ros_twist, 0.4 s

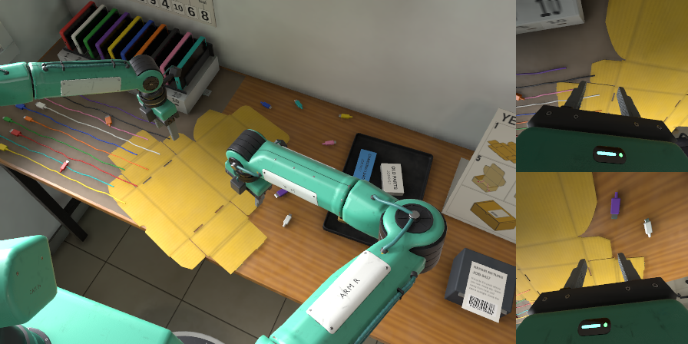R 563 -81 73, 3 6 -100, -40 -91 -7, 60. L 682 208 67, -4 -6 -100, -41 -91 8, 60. Base. Camera 94 -314 1044, 47 20 -86, 34 -94 -4

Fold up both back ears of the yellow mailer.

right_twist: {linear: {x: -0.001, y: -0.001, z: -0.004}, angular: {x: 0.01, y: 0.00, z: -0.01}}
right_gripper: {position: 0.060}
left_twist: {linear: {x: 0.005, y: -0.003, z: -0.006}, angular: {x: 0.00, y: 0.00, z: 0.00}}
left_gripper: {position: 0.060}
cmd_vel: {linear: {x: 0.000, y: 0.000}, angular: {z: 0.000}}
